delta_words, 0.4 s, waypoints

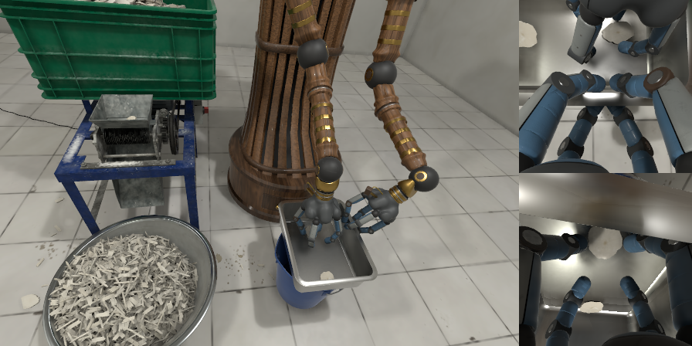R 292 795 546, 6 98 -20, 89 -14 -43, 68, tips 0 -44 178, 44 0 179, 0 44 179, -44 0 179. L 406 739 563, -59 80 -8, -66 -42 62, 16, tips 0 21 178, 16 2 178, -2 -15 177, -15 -3 177. Camera 1088, 7 68 73, 99 -10 0

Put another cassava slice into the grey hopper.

R right 0 tipaway 0 close 13t500507500i494500500m500492500r508500500 L right 0 tipaway 0 close 15t500496498i492498496m502506497r506503497
